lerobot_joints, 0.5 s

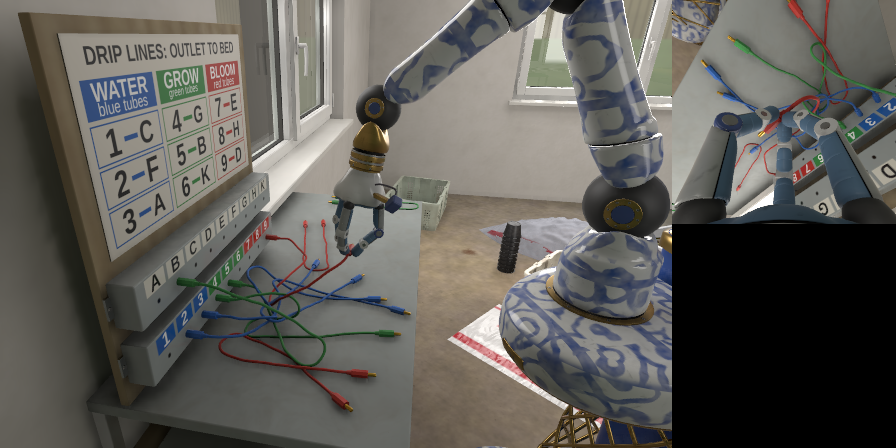R joints 44 16 21 116 4 39 -19, 462 -154 174, 20 6 -98, 97 -14 19, 4, tips 0 -15 146, 3 4 145, -8 5 144. Torso joints 513. Base. Camera 608 530 529, -16 -90 -40, -98 18 0
{"j1.pos": 44.0, "j2.pos": 16.2, "j3.pos": 20.9, "j4.pos": 116.5, "j5.pos": 3.7, "j6.pos": 39.1, "j7.pos": -19.5, "grip.pos": 3, "thumb_x.pos": 0.0, "thumb_y.pos": -14.9, "thumb_z.pos": 145.8, "index_x.pos": 2.8, "index_y.pos": 4.4, "index_z.pos": 144.7, "middle_x.pos": -7.7, "middle_y.pos": 5.3, "middle_z.pos": 144.0, "t1.pos": 512.8, "forward.pos": 0.0, "left.pos": 0.0, "turn_left.pos": 0.0}

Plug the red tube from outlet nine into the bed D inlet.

{"j1.pos": 41.8, "j2.pos": 22.0, "j3.pos": 24.7, "j4.pos": 103.7, "j5.pos": -5.7, "j6.pos": 48.0, "j7.pos": -38.6, "grip.pos": 5, "thumb_x.pos": 0.0, "thumb_y.pos": 3.6, "thumb_z.pos": 135.7, "index_x.pos": -16.5, "index_y.pos": -9.7, "index_z.pos": 128.3, "middle_x.pos": 10.8, "middle_y.pos": -6.5, "middle_z.pos": 130.3, "t1.pos": 512.8, "forward.pos": 0.0, "left.pos": 0.0, "turn_left.pos": 0.0}
